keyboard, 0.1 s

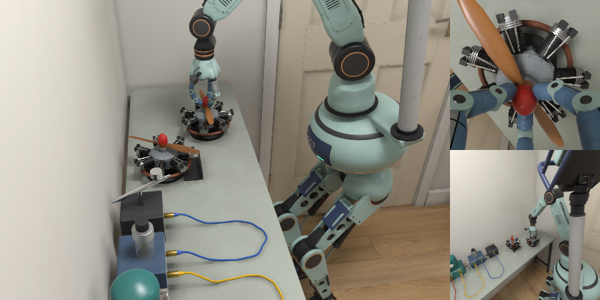R -62 701 1291, 1 100 0, -66 1 75, 21, tips 0 -19 145, 16 9 146, -16 10 145. Base. Camera 1618, 0 57 82, 100 0 0

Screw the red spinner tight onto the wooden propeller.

> e13 x15
